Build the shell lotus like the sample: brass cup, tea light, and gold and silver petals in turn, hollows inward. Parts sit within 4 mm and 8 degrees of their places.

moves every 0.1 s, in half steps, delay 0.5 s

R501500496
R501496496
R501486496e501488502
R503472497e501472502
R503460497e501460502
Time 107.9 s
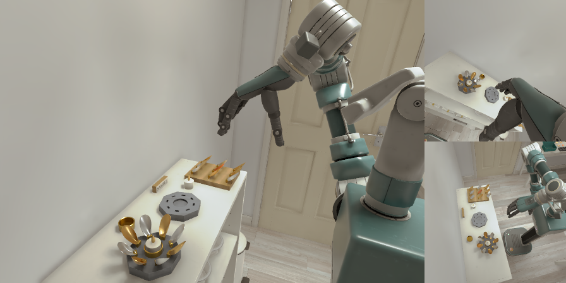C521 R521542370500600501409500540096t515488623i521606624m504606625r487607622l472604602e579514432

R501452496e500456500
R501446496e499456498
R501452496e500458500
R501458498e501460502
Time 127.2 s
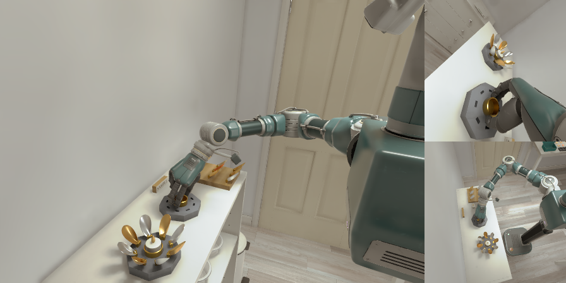C521 R482612417473595512453498412040t515518625i524574626m506573626r490543556l478542551e577563470

R502422516497522497500i500501499r500500504l500500504e510464508
R504438538493544491500t500500501r500501503l500499502e517464508
R504464559490566486500t500500501r500500502l500500502e527476509
R505484571486576487500e531484508
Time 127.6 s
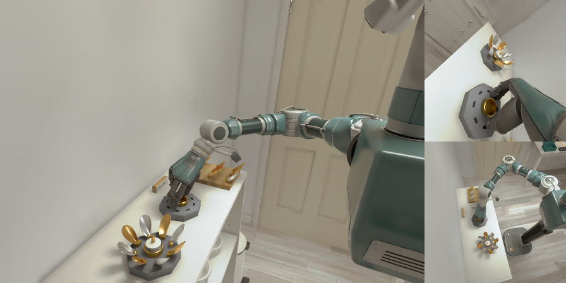C521 R481609417473595512453498412051t515513625i524580626m506579626r490542558l478541552e577562470

R507494573483578490500
R507502571481578493500r500499501l500500502
R506510569482576495500r500499501
R509524562484568496500r500499501
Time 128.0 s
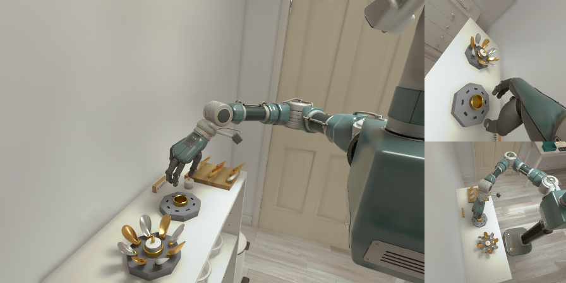C521 R482596422478597514438497422055t515512624i524582625m506582625r490542563l478540556e579556472

R507538550487556499500r500500501l501499501
R505542528492534500500
R502538508498514501500
R499522498
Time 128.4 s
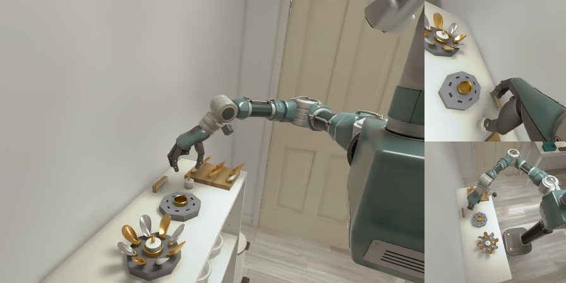C521 R484595440495600508403496476055t515512625i524582625m506582625r490541565l478540559e586554473

hold
R503498495500500500500
hold
R501502498t500501499i500498500m500498500
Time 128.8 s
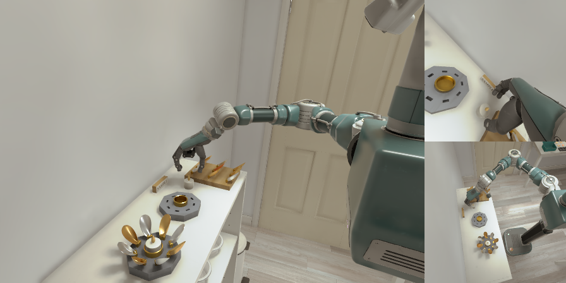C521 R485603449497600500401497510055t515512625i524582625m506582625r490540566l479539560e590556473

R499516498t500504499l500500499
R499532498t500501500
R499540498e498508499
R500536500e498506499
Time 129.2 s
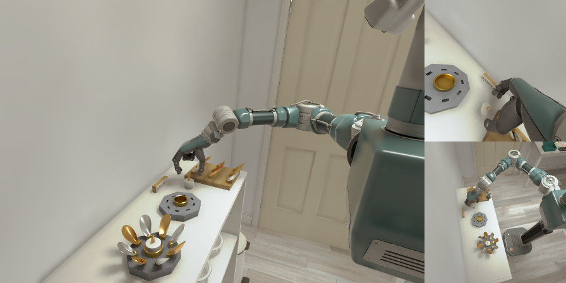C521 R485605449497600501401497511055t515512625i524582625m506582625r490540566l479539560e590557473

R500520500
hold
hold
hold
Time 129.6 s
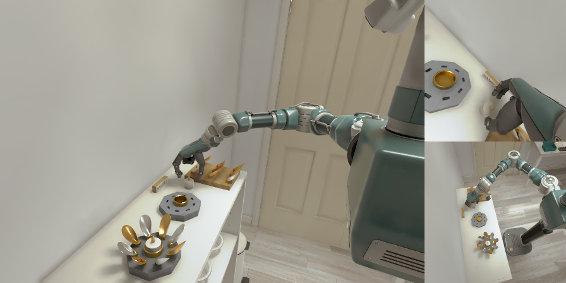C521 R485610449497600500401497511051t515514624i524580625m506580625r490540566l479539559e590558473

R501500496t500505500i500495500m500495500
R501502496
Ri500495500m500495500
Rt500504500i500496500m500495500
Rt500504500i500496500m500495500
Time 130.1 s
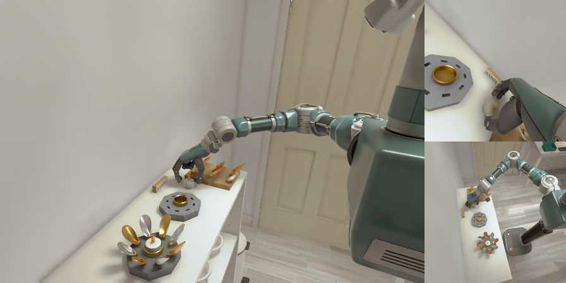C521 R485614450497600500401497511052t515513625i524580625m506580625r490540566l479539559e589559473

Rt500504500i500496500m500495500
Rt500504500i500496500m500495500
Rt500505500i500496500m500495500
Rt500505500i500496500m500495500
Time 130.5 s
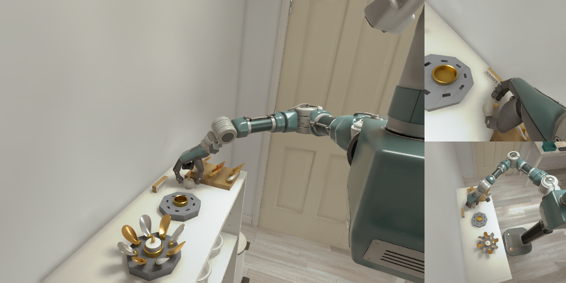C521 R484614450497600500401497511043t515517625i524575625m506576625r490540566l479539559e589559473

R501496498t500500499i500496500m500501500
R501478498t500504499i499500500m500499499
R501456496t500510498i499498499m500496498r500500499
R501428496t501515497i499496499m500493498r500500497l501500497
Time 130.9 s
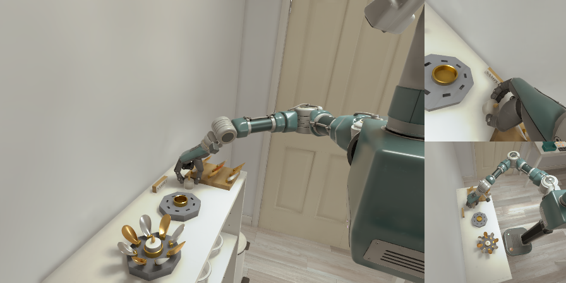C521 R485614450497600500401497511033t515522625i524570625m506569625r490540566l479539559e589559473

R499412490t501511498m500494499
R495414460r500500497
R491428424500502500500r500500497l501500497e464476497
R488458395e446482492
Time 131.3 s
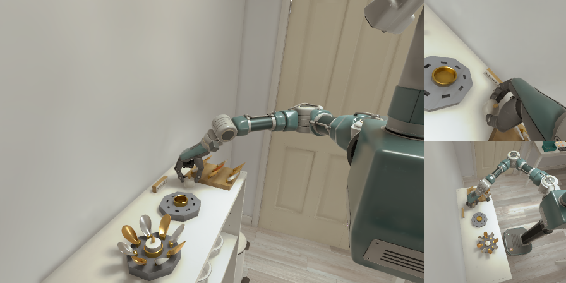C521 R485611450497600500401497511031t515522624i524569625m506569625r490540566l479539559e590559473

R488490381500504500500t500512498m500494498r500500497
R491524391i500495499r500500497l500500498
R493546413500502500500t500514497i500494498m500493497
R496550449i499493498m499492497r499501498l500501498
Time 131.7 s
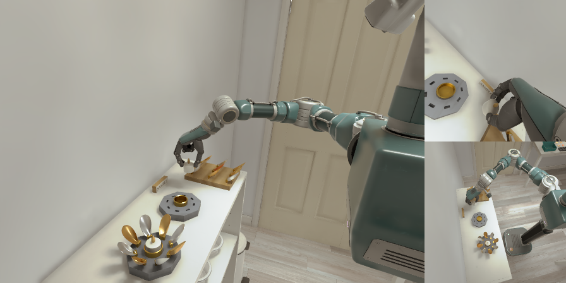C521 R484594444497600500401497511029t515524624i523569625m506568626r490540562l479539556e588554473

R500544479r499501498
R503526495i499494499l500501499
R501508498500500500500r500501499l500501499
hold
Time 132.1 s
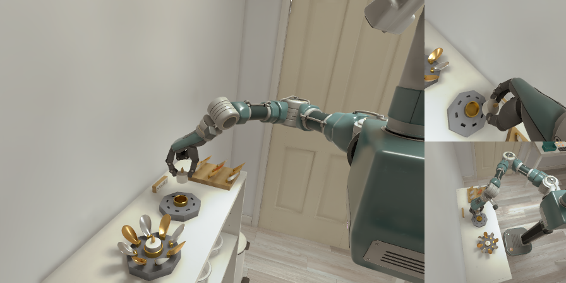C521 R482593424497600501401497513029t515524625i524568625m506568626r491540560l480539554e574553470

hold
R503508495t501514496r500501499l500501500
R506516492498500501500
R505514495
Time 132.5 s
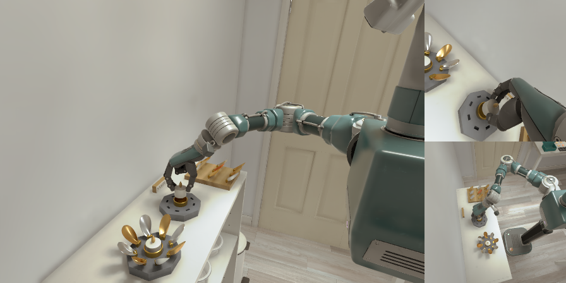C521 R481602417497600501401497514029t515524625i524568625m506568625r490541557l479540552e570558469

R502508499
R500506500
R499506498
R499508498
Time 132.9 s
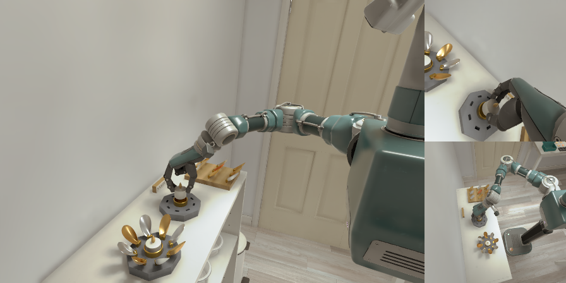C521 R481604417497600500401497514029t515524624i524568625m506568625r490542556l478541551e570559469

R501512496
R503516495
R501516496
hold
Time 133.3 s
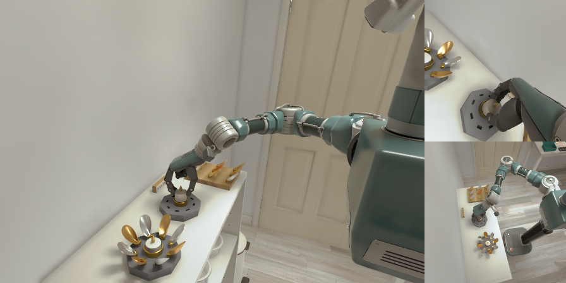C521 R481606417497600500401497514029t515524624i524568625m506568625r490542556l478542551e571560469

R501502498
hold
hold
Rt500507499i500497499m500496499
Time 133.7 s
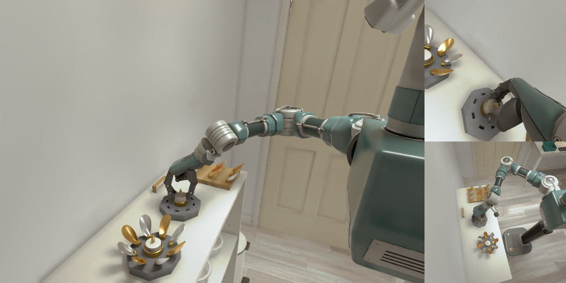C521 R481608417497600500401497514029t515524624i524568625m506568625r490542556l478542551e571561469

R501496498t500499500i500499500m500499500
Ri500501500m500501500
Rt500499500i500502500m500502500
Rt500499500i500503500m500503500
R501498496t500498500i500503500m500503500
R501486496t500493500i500507500m500508500r500500503l500499501e498488501
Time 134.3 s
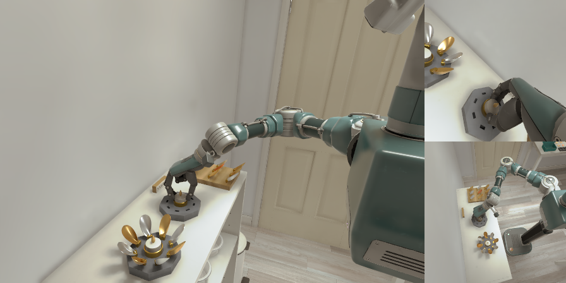C521 R481609417497600500401497514029t515524624i524568625m506568625r490542556l478542551e571562468

R501472496t500494500r500499504l500498505e499480502
R501458498t500496500i500505500r500497505l500499504
R501452498r500499506l500499503
R501458498m501500500l500500502
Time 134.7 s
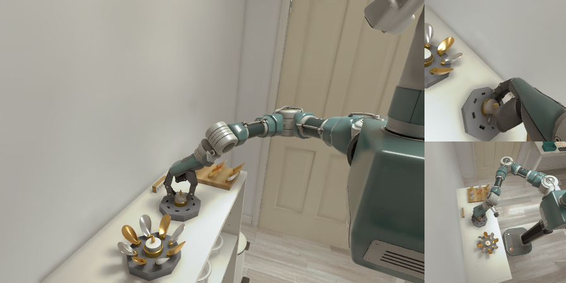C521 R481609417497600500401497514033t515522624i524570625m506570626r490542556l478542551e571562469

R501470496r500501503
R501482496r500500502l501500502
hold
Rl500500502
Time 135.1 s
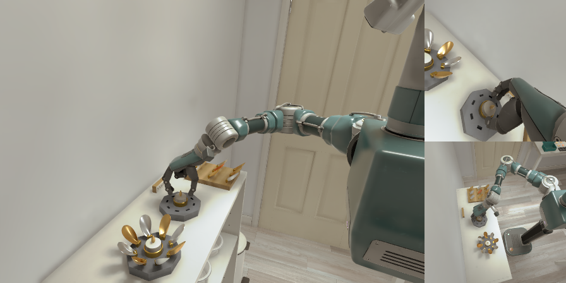C521 R481604417497600500401497514046t515516624i524577625m506578626r490541560l478540555e571558469

Rr500500501l500500502
hold
Rt500497501i499504501m499496498
Rt500489501i497514501m498480487
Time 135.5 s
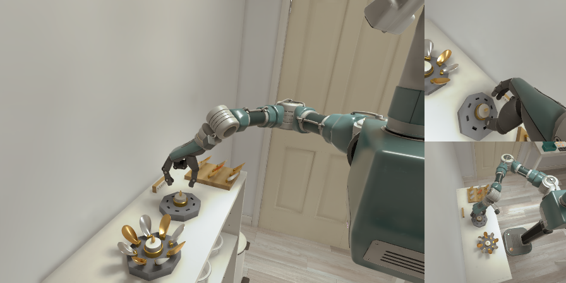C521 R481597417497600500401497514047t515516624i524578625m507578626r490541565l478540557e570556469

Rt500479500i494522500m499471471
Rt501477499i494520499m500472458
Rt500482497i494514497m502486464
Rt500491498m501495478
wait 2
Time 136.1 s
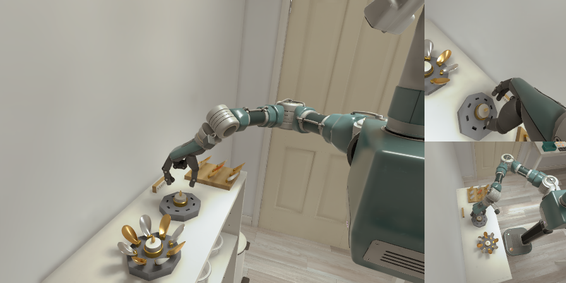C521 R481597417497600500401497514050t515512625i523583626m506571622r490540566l478540559e570556469

Rm500500499
hold
hold
hold
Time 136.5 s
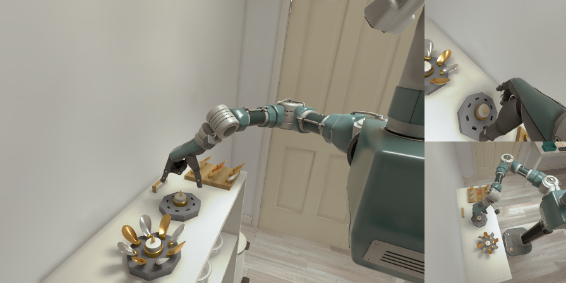C521 R481597417497600500401497514068t515490623i516602625m506544580r490540566l478540559e570556469

hold
R514494513502490501500t500510501i500495500
R531486531504476501500t500515501i500489500
R555480556505458503500t500515501i500489500
R568476575505446505500t500513500
R574478581505442505500t500513500i500493499
R574480579504440505500t500514500i500489500
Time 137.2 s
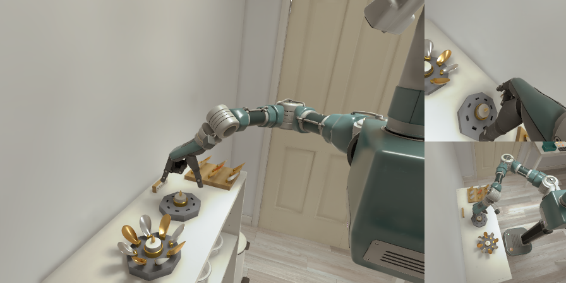C521 R481597417497600500401497514070t515488623i515602625m506544575r490540566l478540559e570556469

R571488578504440507500t500512500i500488500
R572496580504440507500t500510500i500488500
R572504582504440507500t500508500i500488500
R575512583502438508500t500508500i500489500
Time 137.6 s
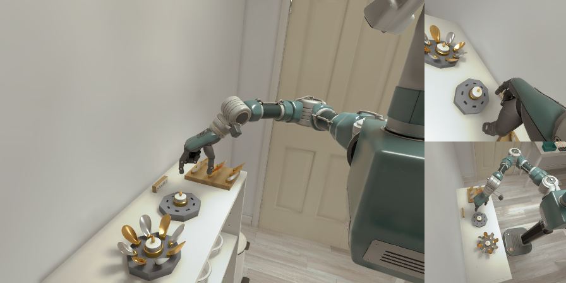C521 R494593431494600503402495480045t515506624i515590625m506544575r490540566l478540559e590553474

R577520585500436508500t500500499i500497500
R577524583500436508500t500499500i499499500
R571528576500442506500t500503500i500497500
R548528555499458504500t500505500i500494499m500500499r500500499
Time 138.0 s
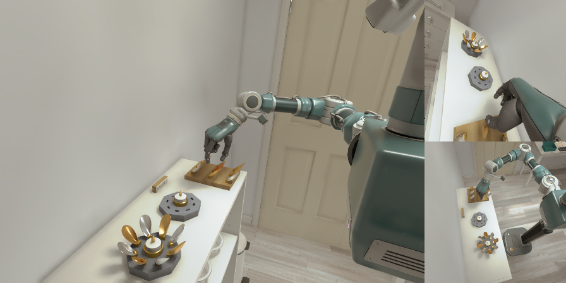C521 R509591449488599502420491440024t515521624i515575625m506544575r490540566l478540559e612551473

R526528528501474502500t500501500i500498500m500500499r499500500
R510518508t500501500i500499500m499500500
R504506499501496498500t501505499i501495499m500500499r500500499l501500499
Rt500501500i499500500m500500501r501500500l500499500
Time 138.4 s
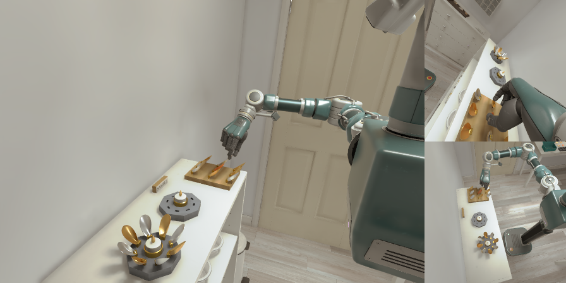C521 R523595466482598496451487414018t515524624i515569625m506544575r490540566l478540559e619551471

Rt500502499i500497499
R499502498t500498501i499503501m500500501r500500501
R492514502e488500503
R487528506e484504502
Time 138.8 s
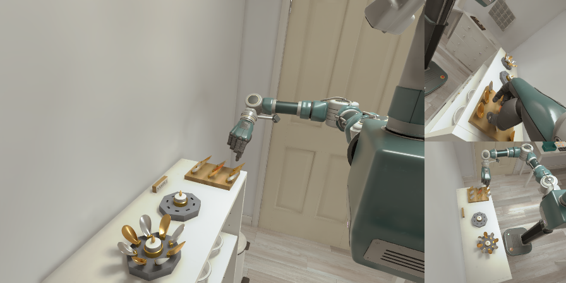C521 R530600474480598491470486406013t515526624i515566625m506544574r490540566l478540559e618552472

R487540506500502500500e482508503
R492548502
R498542501
R503532495
R503516495
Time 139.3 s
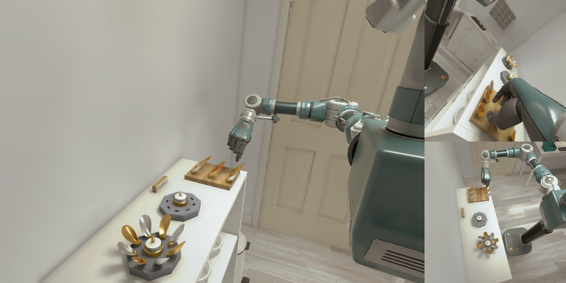C521 R529602475481598492471486405011t515528624i515565626m506543574r490540566l478539560e616553472

hold
R501502498
hold
Rt500504500i500496500
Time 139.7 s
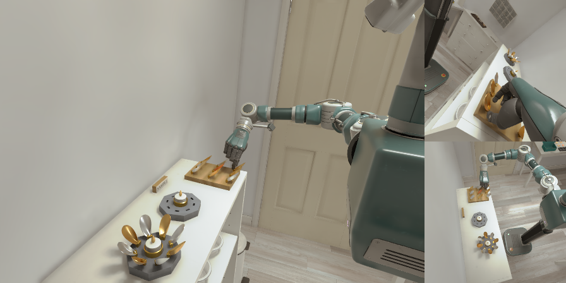C521 R527611476481598491470486406012t515528625i515566626m506543574r490540566l478539560e613555473

R501504496t500506500i501494500
R501508496i501493500
Rt501506500i501493500
Rt501501499i500497499
Rt502507498i501491497m500500499r500500499l501501499
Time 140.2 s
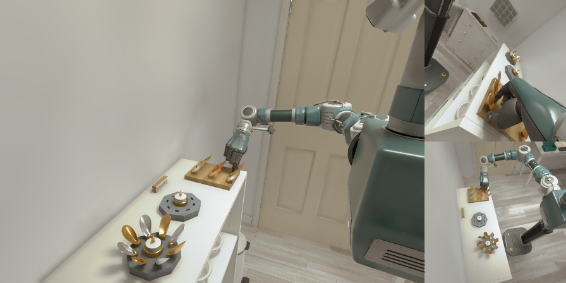C521 R527613476481598492470486406011t515528625i515566626m506543574r490540566l478539560e613555473

Rt502514495i502486494m500500497r500500497l501501497
Rt503519494i503483493
R501502496t503517495m500500497r500500497
R501486496m500500497r500500497l500500498
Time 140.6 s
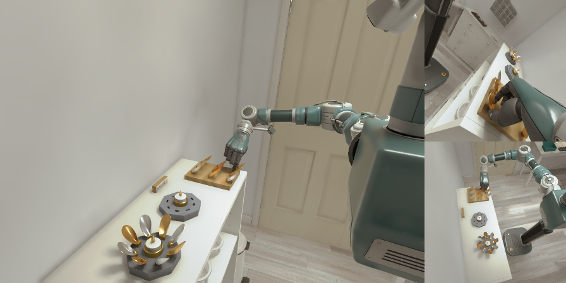C521 R527613476481598492470486406005t514532625i516561626m506543574r490540566l478539560e613555473

R501466496m500500497r500500497l500500498
R503438495m500500497r500500497l501501498
R500418494500504500500m500500497r500500497l501501498
R488416480500520500500
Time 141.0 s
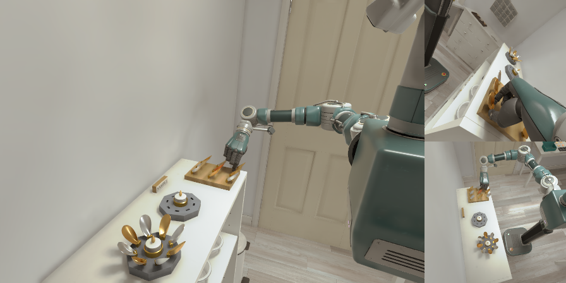C521 R527614476481598492470486406002t513534624i516558625m506544572r490540564l479540557e613555473

R472426466499540498500m500500497r500501497l500500498
R458448451499562498500
R449470442499576498500t502516494m500500497l500500498
R449480442498576499500
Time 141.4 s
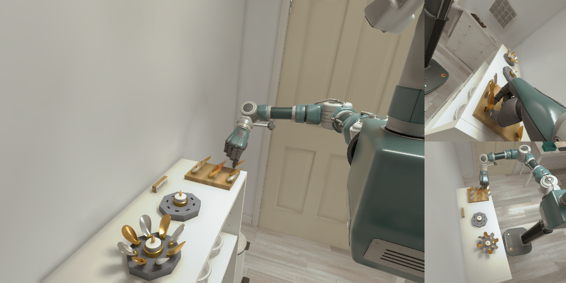C521 R527607476481598492470486406002t515534624i516557625m506544569r490540561l479540555e614554472

R452484445498570499500m500501498r499501499l500501499
R455486448498566501500
R457488450498564501500
R458488451496562501500r500502499
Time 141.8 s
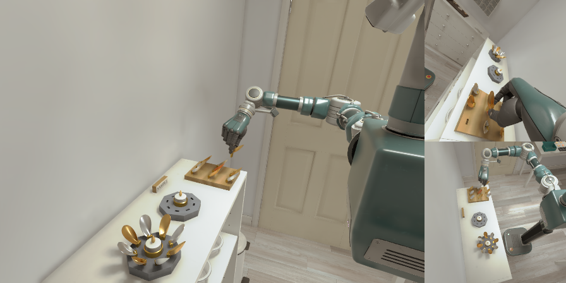C521 R521592470481598497445487418002t515534624i516557625m506544566r491541558l479541552e619550471

R458492451496562501500e447500512
R455496450498564501500
R453496451498568501500
R448500446497576503500
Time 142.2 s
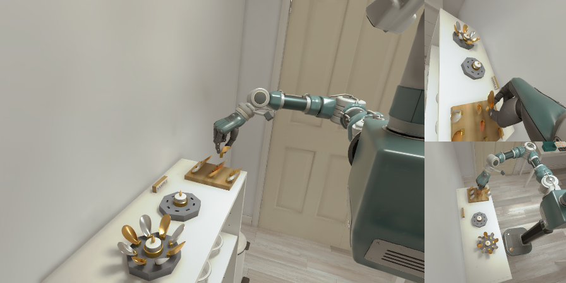C521 R512589461483598505413487452002t514534624i516558625m507545563r490541557l479541551e621550471

R444502439497582503500
R441506435499586502500
R441512435499588502500
R443518435499586502500e331500428
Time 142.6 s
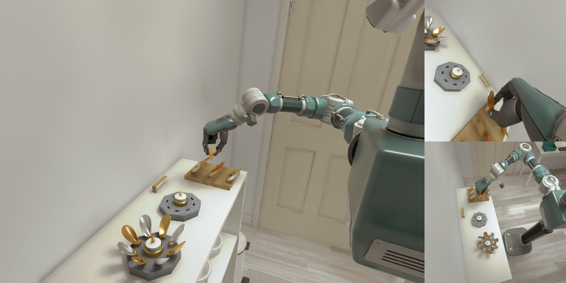C521 R503587451487599509401487496002t514534624i516558625m507545563r490543556l478542551e609550473

R443522435499586502500e349470417
R443520437499586502500
R446524440499582502500
R461544457501562502500e420430412
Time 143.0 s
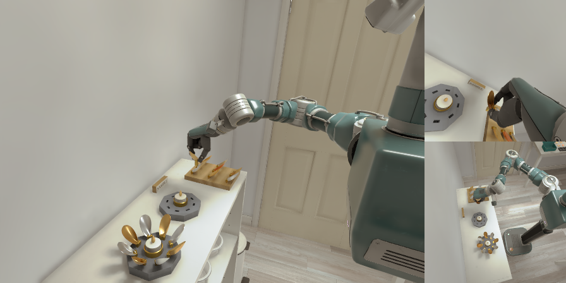C521 R490587438493599513419486557002t514534624i516558625m507545563r490543556l478542551e576554471

R478564473501538504500e451458437
R493564489e473482462
R501548496500504500500e486492479
R501524498
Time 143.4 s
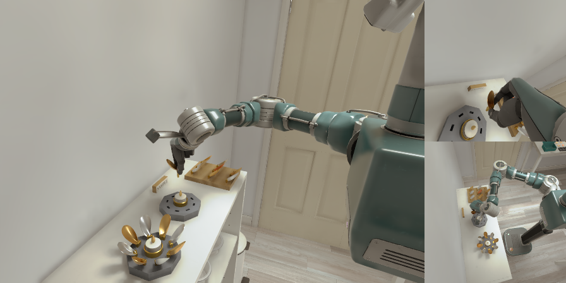C521 R477592424499599514470486594002t514534624i516558625m507545563r490543556l478542551e543549453

R501506496
hold
hold
R501504498498500501500e500498500
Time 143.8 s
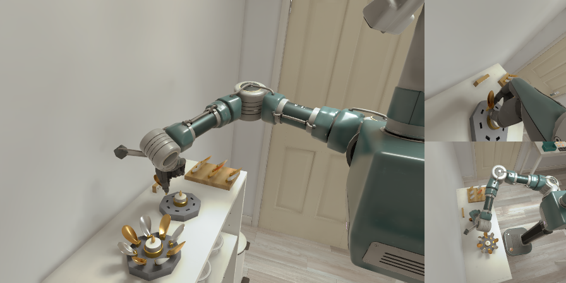C521 R471602418502599515501485599002t514534624i516558625m507545563r490543556l478542551e530538439

R501508498e499494498
R501508498e499492496
R504506499e499492496
R504504499e499496498
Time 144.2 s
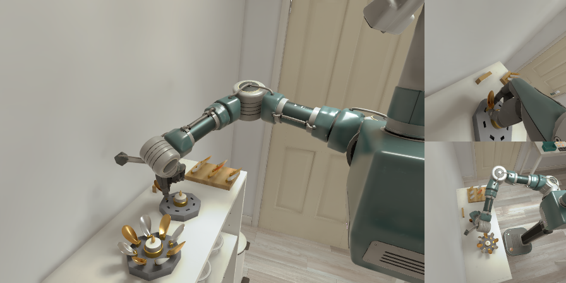C521 R471607418503599514502486599002t514534624i516558625m507545563r490543556l478542551e529538438

R504504499
R501506498
R501508498
hold
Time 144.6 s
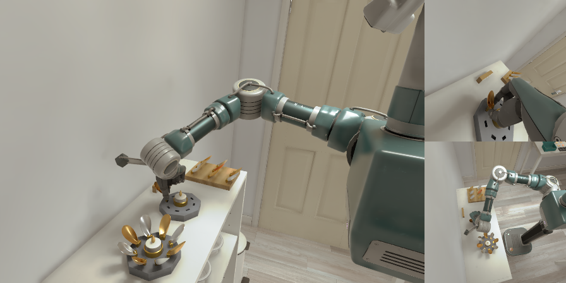C521 R471608418503599513502487599002t514534624i516558625m507545563r490543556l478542551e529537437

hold
hold
R501504498
R501510498
